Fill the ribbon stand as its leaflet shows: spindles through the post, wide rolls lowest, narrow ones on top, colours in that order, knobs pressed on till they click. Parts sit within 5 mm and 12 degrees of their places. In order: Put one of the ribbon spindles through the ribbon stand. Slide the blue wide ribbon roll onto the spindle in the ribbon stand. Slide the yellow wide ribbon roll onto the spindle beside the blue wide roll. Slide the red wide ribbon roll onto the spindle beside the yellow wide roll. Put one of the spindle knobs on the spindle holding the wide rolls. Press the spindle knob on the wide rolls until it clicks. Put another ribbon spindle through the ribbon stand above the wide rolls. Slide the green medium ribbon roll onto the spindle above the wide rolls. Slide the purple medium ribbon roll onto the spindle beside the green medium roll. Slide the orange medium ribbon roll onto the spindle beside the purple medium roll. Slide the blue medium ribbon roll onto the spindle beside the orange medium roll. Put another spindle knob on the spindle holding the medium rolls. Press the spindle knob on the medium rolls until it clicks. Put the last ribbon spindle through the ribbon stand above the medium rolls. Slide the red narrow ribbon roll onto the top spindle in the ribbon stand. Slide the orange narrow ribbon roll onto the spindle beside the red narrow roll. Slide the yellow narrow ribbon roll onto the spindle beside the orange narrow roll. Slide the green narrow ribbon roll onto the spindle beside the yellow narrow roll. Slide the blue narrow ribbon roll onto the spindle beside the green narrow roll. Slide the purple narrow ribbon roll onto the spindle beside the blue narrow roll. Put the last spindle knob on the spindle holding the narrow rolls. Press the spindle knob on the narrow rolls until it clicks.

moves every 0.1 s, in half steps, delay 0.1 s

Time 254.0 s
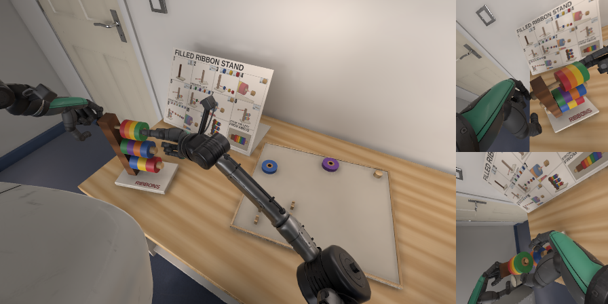C547 R453594364403501526519571568057t515511624i524583626m507583625r490541566l479540559e546611277 L406594368518598496475500403018t517476606i517430607m506456574r490460566l478461559e340570282

R584512498494498468500
R574516508492496462500 Li500499501
R570518511492496460500
R570518511492498458500
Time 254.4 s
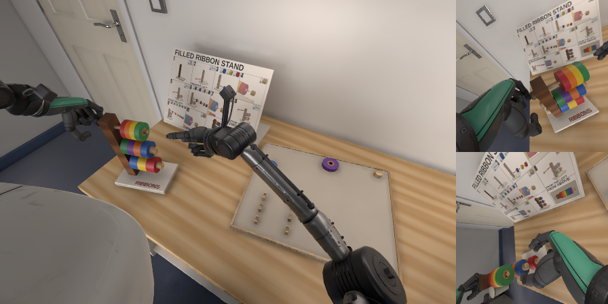C547 R469598365406526524535568565057t515511624i524583626m507583625r490541566l479540559e554603276 L406594368518598496475500403019t517476606i517429608m506456574r490460566l478461559e340570282

R570520509492498458500
R570518509492498460500
R568518509492498460500
R568518509492498460500e512460509 Li500501500
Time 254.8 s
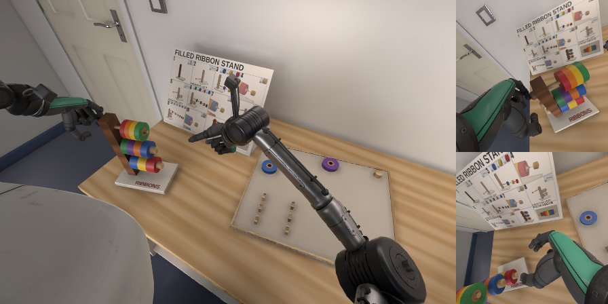C547 R483603366417552520552559562057t515511624i524583626m507583625r490541566l479540559e557596277 L406594368518598496475500403019t517476606i517429608m506456574r490460566l478461559e340570282

R568518511492498460500e508460508
R568518509492498460500 Li500501499
R566518509492498458500 Li500500499
R568520509492498458500
